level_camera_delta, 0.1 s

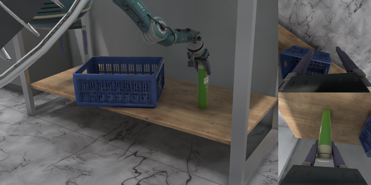R 261 504 1458, 30 82 48, -84 0 54, 38. L -281 359 1356, 0 100 0, -99 0 -14, 80. Camera 682, -2 38 93, 100 6 0

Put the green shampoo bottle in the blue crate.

R494465505500497500462 L501500500
